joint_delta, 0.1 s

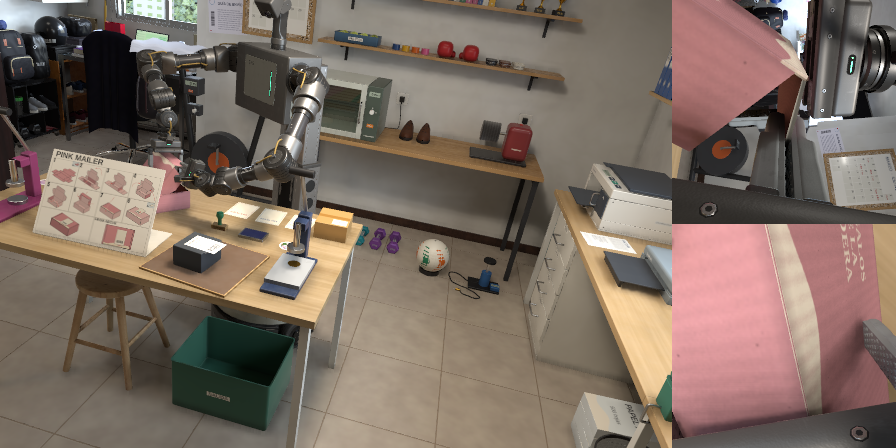R joints 84 22 -111 104 -59 -16 82, 490 -119 133, 12 14 -98, 99 -8 11, 110. L joints 45 28 -87 83 -4 37 -63, 460 -31 174, -4 -100 2, -30 3 95, 2. Torso joints 825. Base. Camera 1415 1768 914, -66 -63 -42, -73 68 13

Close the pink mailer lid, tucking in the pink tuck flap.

R500500501494500510497501 L503488473468530524398498 B500500500
